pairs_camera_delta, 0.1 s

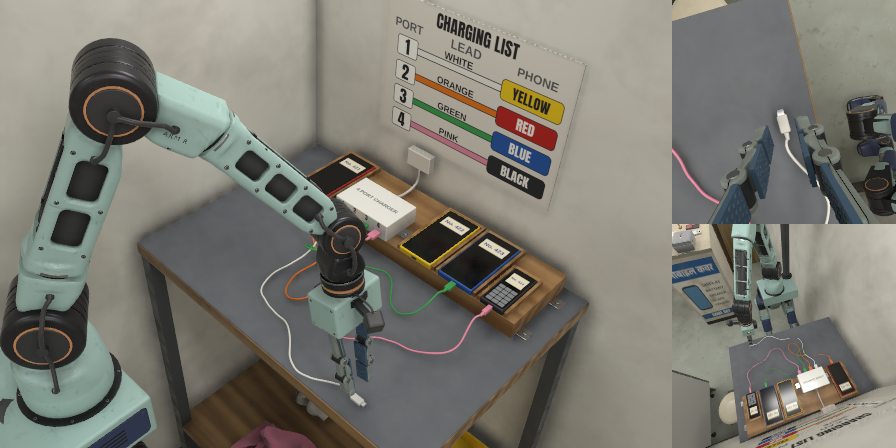R 30 239 1157, 11 83 54, -70 45 -55, 26. Base. Camera 1843, 2 -76 -65

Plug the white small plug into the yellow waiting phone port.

position x=-2 y=+14 z=+16 rotation rx=+0.0 ry=-0.1 rz=-0.2 grip=-3
